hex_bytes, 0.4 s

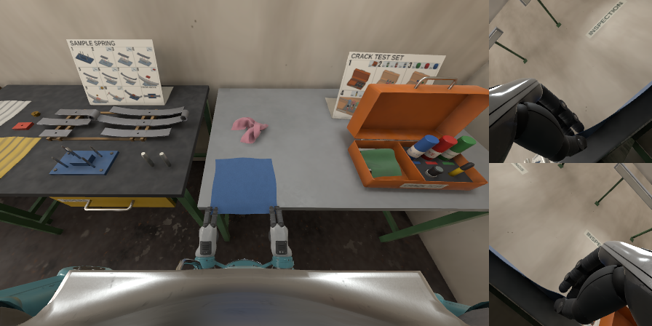R 100 567 196, 0 34 94, 0 -94 34, 7, tips 15 34 124, 21 58 125, 4 55 125. L -107 568 195, -1 34 94, 0 94 -34, 4, tips 15 -34 124, 21 -53 126, 4 -54 126. Base. Head 0 54. Camera 1399, 0 81 58, 100 0 0

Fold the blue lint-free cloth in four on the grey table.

7FE7EC7FA800800800FFF8038488018007B68028007B28027FE80C7FA800800800FFF8017B67FD80182C7FD80083C804800800800800800
